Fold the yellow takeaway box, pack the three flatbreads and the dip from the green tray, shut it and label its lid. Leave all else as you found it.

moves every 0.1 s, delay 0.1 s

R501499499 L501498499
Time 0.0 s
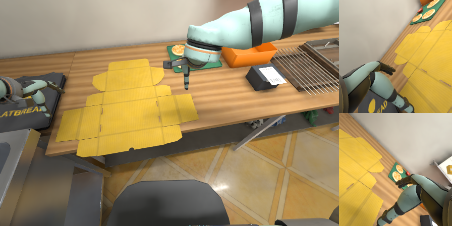C558 R514583340500600500496500600080t513490603i518589604m503590605e581507297 L405590315500600500504500400081t513510603i518411604m503411605e368565230 E498550

R501495499 L501495499e498486500
R501487498e500492498 L501487498e495461496
R501479498501500500500e500485496 L501479497501500500500e496443494
R502474497e500480495 L501473497e498439496
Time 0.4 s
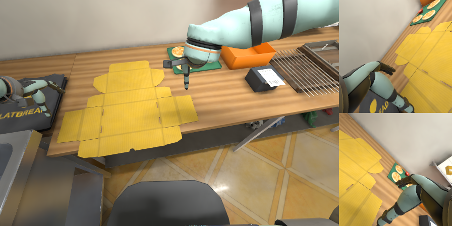C557 R514583342500600500496500600080t513490603i518589604m503590605e581508298 L405590317500600501504501400081t513510603i518411604m503411605e367554230 E498550

R502472498e499478494 L501471498e500440498
R501475499e499481495 L501474499e502449500
R501482500e499485497 L500481500e502465501
R501485501e499486498 L500484500e501473501
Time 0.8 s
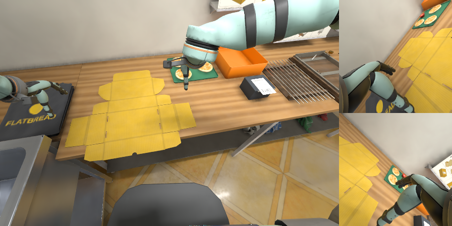C555 R514582346500600500496500600080t513490603i518589604m503590605e580509300 L405590321500600501504501400081t513510603i518411604m503411605e367542235 E498550

R501486501e498486499 L501485500e501477502
Re498491500 Le501485503
L501497498499500500500
hold
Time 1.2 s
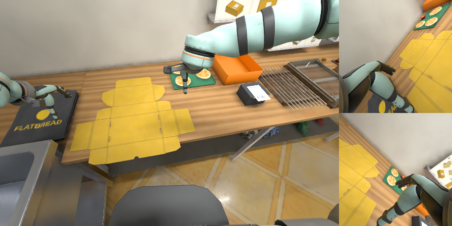C554 R514586349500600500496500600080t513490603i518589604m503590605e580512303 L405593324500600500504500400081t513510603i518411604m503411605e367541238 E498550

L501498500
hold
hold
B503497507
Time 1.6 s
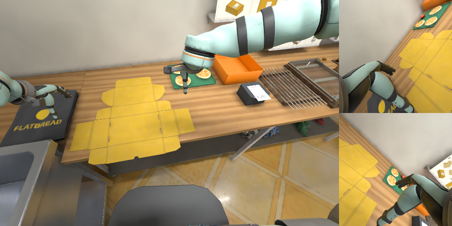C554 R514586349500600500496500600080t513490603i518589604m503590605e580511302 L405593324500600500504500400081t513510603i518411604m503411605e367541237 E498550

B510492523
B517487539
R503501503499500501500 B520485547
B519486545
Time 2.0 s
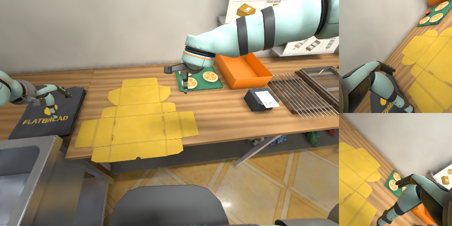C553 R514586350500600500496500600080t513490603i518589604m503590605e581512303 L405593324500600500504500400081t513510603i518411604m503411605e367542239 E498550

B513490531
L498498496501500500500
hold
hold
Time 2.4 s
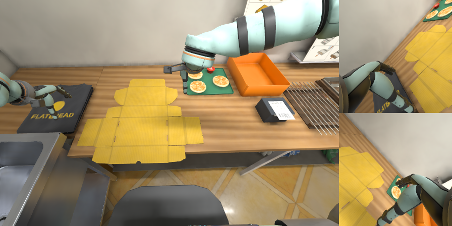C554 R514586348499600500496500600080t513490603i518589604m503590605e580511301 L405593323500600500504500400081t513510603i518411604m503411605e367540235 E498550

hold
hold
hold
hold
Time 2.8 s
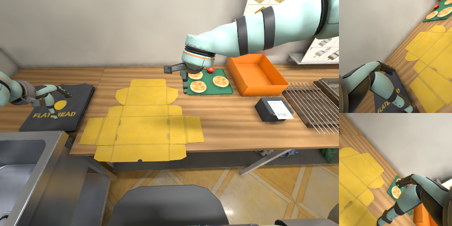C554 R514586349500600500496500600080t513490603i518589604m503590605e580512302 L405593324500600500504500400081t513510603i518411604m503411605e367541237 E498550

hold
hold
R500497497
R501499499 E501501
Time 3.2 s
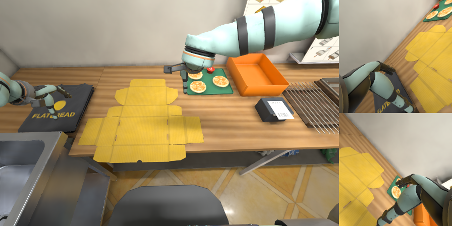C554 R514586349500600500496500600080t513490603i518589604m503590605e580511302 L405593324500600500504500400081t513510603i518411604m503411605e367541237 E498550

E504506
R502499500 E507511
hold
hold
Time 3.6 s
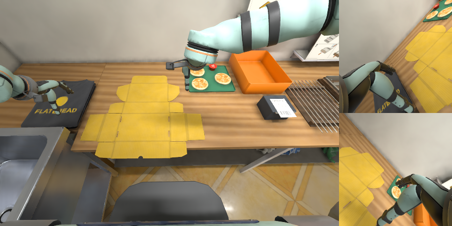C556 R516585349500600500498500600080t513490603i518589604m503590605e582511301 L407592326500600500502500400081t513510603i518411604m503411605e367540240 E500552

hold
hold
hold
hold
hold
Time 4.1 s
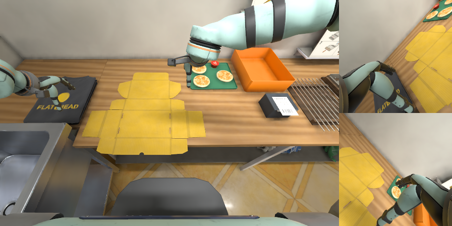C556 R517585349500600500499500600080t513490603i518589604m503590605e582511301 L407592327500600500502500400081t513510603i518411604m503411605e367540241 E500552

hold
R499500498499500501500
R495503495496501504500
R489507491493503509500
R481509487489506514500e500513506
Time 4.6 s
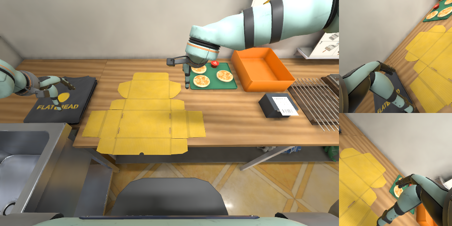C556 R514587347493600494500506600080t513490603i518589604m503590605e582513302 L407592327500600500502500400081t513510603i518411604m503411605e367540241 E500552

R474511483484508519500e499516507
R467510479479510524500e501521508
R460507476474513529500e502527509
R455500476470517533500e503534510
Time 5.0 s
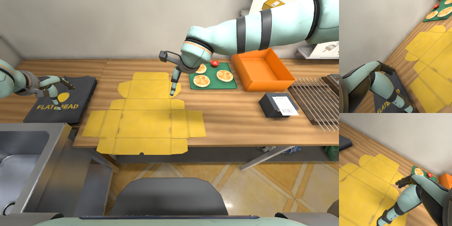C556 R498591338458585468508538592080t513490603i518589604m503590605e582521305 L407592327500600500502500400081t513510603i518411604m503411605e367540241 E500552

R453491480466521537500e503539509
R453480487461524540500e504543507
R458470497457528542500e504547505
R467462512452532544500e507550501
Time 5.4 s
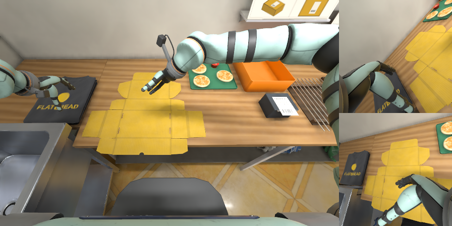C556 R476582332411524460499585552080t513490603i518589604m503590605e583539308 L407592327500600500502500400081t513510603i518411604m503411605e367540241 E500552

R481459530448535545500e506554498
R498462545444536545500e506555494
R513469551442535545500e505552491
R524480554441534543500e503549489
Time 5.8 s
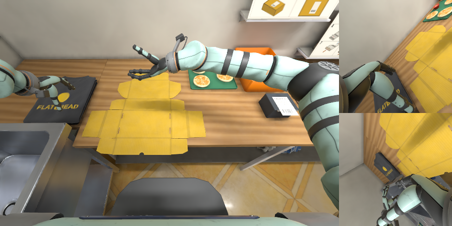C556 R473564352415453524450585487080t513490603i518589604m503590605e585559307 L407592327500600500502500400081t513510603i518411604m503411605e367540241 E500552

R534496554439532541500e501548486
R543515552438530539500
R548534545438528538500
R549549535439526536500e499543480
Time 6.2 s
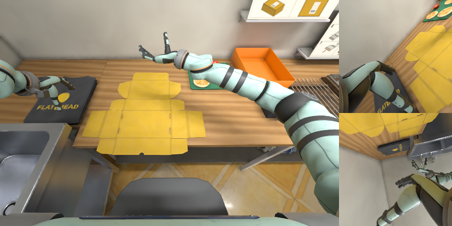C556 R491570377466477591406516470080t513490603i518589604m503590605e586577301 L407592327500600500502500400081t513510603i518411604m503411605e367540241 E500552

R547559523441523534500e499539479
R540564509443520531500e498535478
R534562497447517529500e498531478
R526558487452514527500e499527479
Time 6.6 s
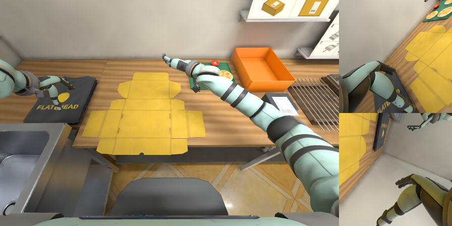C556 R509600383489550586409461511080t513490603i518589604m503590605e586592291 L407592327500600500502500400081t513510603i518411604m503411605e367540241 E500552

R520550482458512524500e499523481
R515541480463509521500e498519483
R510532479469507518500e499515485
R507524481475505515500e499511488
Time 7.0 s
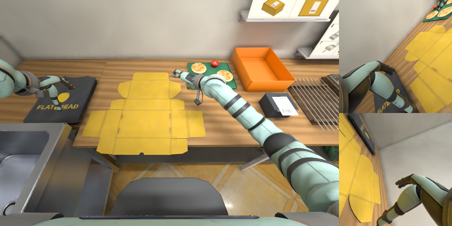C556 R515620373476584548428452550080t513490603i518589604m503590605e586601284 L407592327500600500502500400081t513510603i518411604m503411605e367540241 E500552

R505517485482503511500e499508491
R504509489488502507500e499505494
R502503494494501504500e500502498
R501500498
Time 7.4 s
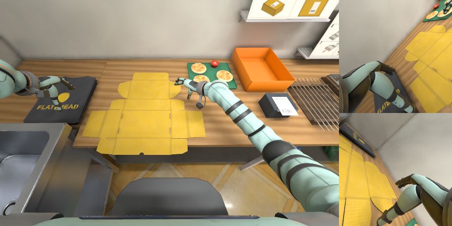C556 R516626368467589531436455562080t513490603i518589604m503590605e586603281 L407592327500600500502500400081t513510603i518411604m503411605e367540241 E500552

hold
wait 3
R501498498
R502497498
hold
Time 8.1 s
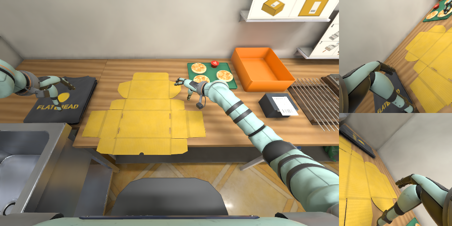C556 R516626368467589531436455562080t513490603i518589604m503590605e587603280 L407592327500600500502500400081t513510603i518411604m503411605e367540241 E500552

hold
hold
L501499500
L499499505501503500500
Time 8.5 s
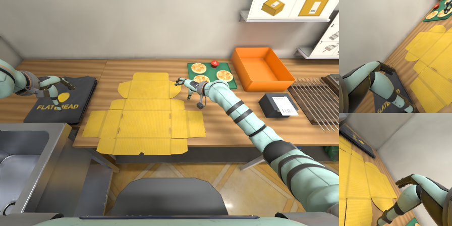C556 R516626368467589531436454561080t513490603i518589604m503590605e587603280 L407592327500600500502500400081t513510603i518411604m503411605e367541241 E500552

L497499512502506499500e499519505
L495501519502510498500e500530509
L494504526503513497500e502539513
L494508531506516496500e506548516
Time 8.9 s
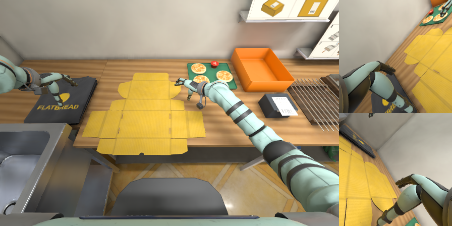C556 R516626368467589532436454561080t513490603i518589604m503590605e586603281 L405594336503600503487503401081t513510603i518411604m503411605e367553245 E500552

L495514534508518496500e511553520
L498519535509519495500e518554523
L504527534511520495500e524554524
L510532532513519495500e530552524
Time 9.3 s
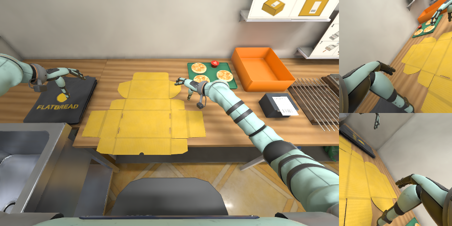C556 R516626368467589531436455562080t513490603i518589604m503590605e587603280 L404602351514598513460517410081t513510603i518411604m503410605e375575255 E500552

L516536529514518494500e534548524
L522537525514516495500e536541522
L526535520513513496500
L527530515511510496500
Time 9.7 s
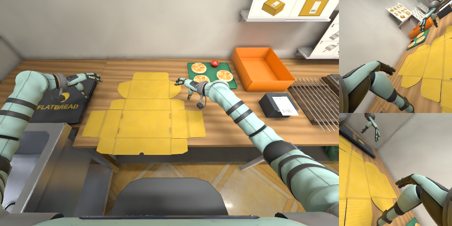C556 R516625368467589531436455562080t513490603i518589604m503590605e587603280 L413619364527593527442537428081t513510603i518411604m503410605e389593264 E500552

L523522510508507497500
L516514505506504498500
L508505502
hold
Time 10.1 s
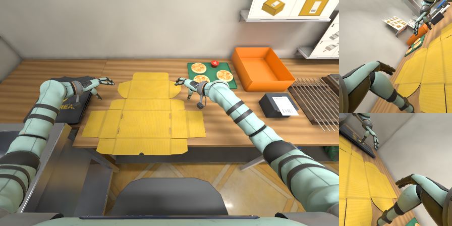C556 R516626368467589531436454561080t513490603i518589604m503590605e587603280 L420626367532589533438546436081t513510603i518411604m503410605e396598267 E500552

hold
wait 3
L501497498
L501496498
hold
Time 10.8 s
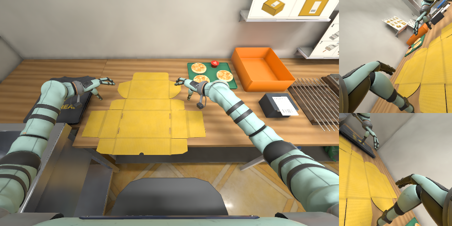C556 R516626368467589531436454561080t513490603i518589604m503590605e587603280 L420626367532589533438546436081t513510603i518411604m503410605e396598267 E500552

hold
hold
R500515497 L501516497
R500531496 L501532496500500501500
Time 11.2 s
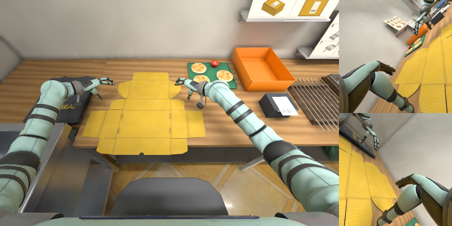C556 R516629368467589531436455561080t513490603i518589604m503590605e586604280 L420629367532589533438546436081t513510603i518411604m503410605e397599267 E500552

R500531497 L502531497
R500525498 L502524498
R500517498 L501517498
R501512498 L500511498
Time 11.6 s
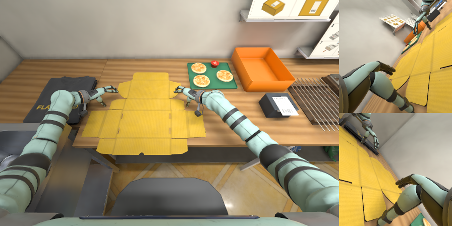C556 R516640367467589531436454561080t513490603i518589604m503590605e584606278 L420640366531589533438545436081t513510603i518411604m503410605e402602267 E500552

R501506499 L500505498
hold
hold
hold
R500500499 L501500500
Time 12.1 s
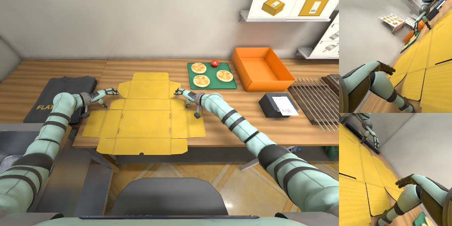C556 R516642367467589531436454561080t513490603i518589604m503590605e584606278 L420642366531589533438545436081t513510603i518411604m503410605e402603268 E500552

R500501499 L501501500
R501501499 L501500499
hold
L500499499
hold
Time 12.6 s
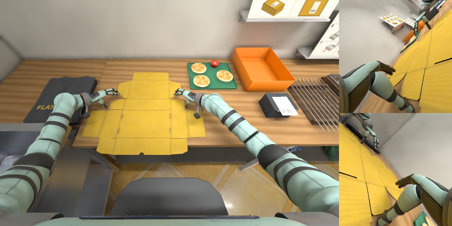C556 R516643367467589531436455562080t513490603i518589604m503590605e583607278 L420643366531589533438545436081t513510603i518411604m503410605e403603268 E500552

R500499498 L501499499
R497500495 L504500495
R494500491 L507500491t500501500
R495500489500500500500t502499500 L507500489
R498500489t503498500 L507500489t503502500
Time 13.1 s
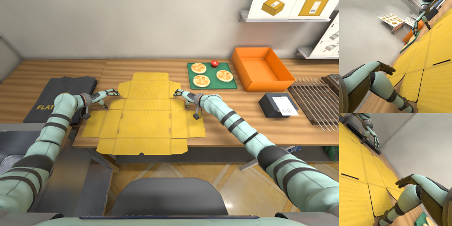C556 R514643365467589531435455562080t510490603i518589604m503590605e583608276 L422643364530590532438545436081t511510603i518411604m503410605e402604265 E500552

R501500488500499500500t504498500 L507500488
R504500485499497500500 L508500485t504502500
R508500481499496499500t504497499 L511500482
R511500479499496499500 L513500479t504502500
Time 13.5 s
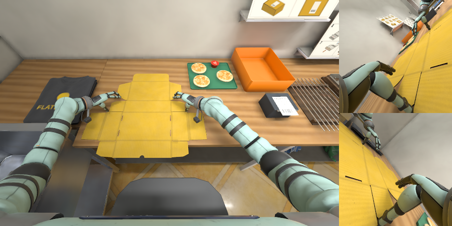C556 R516643360468590529433456560080t512491604i518589604m503590605e587609272 L425643359530590533438544435081t511510603i518411604m503410605e401607258 E500552

R514500479499496500500t502497499 L517500478t505502500
R517500479499495500500 L520500479
R520500481499495499500 L523500481
R523500483499495498500 L525500483t504500500
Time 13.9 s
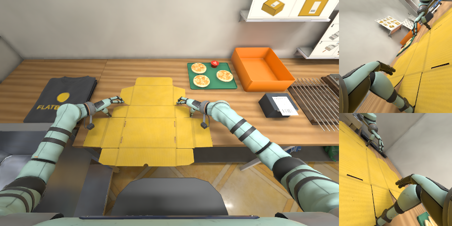C556 R522643351467591526429458556080t515489603i518589604m503590605e596607268 L432643351530590533438544435081t512512603i518411604m503410605e400610250 E500552

R525500486498495499500t499498499e519492491 L527500486
R526500489498495499500 L529500488t504499501
R525500492499495499500t500499500 L529500491t504498501
R524500495499495499500 L527500494
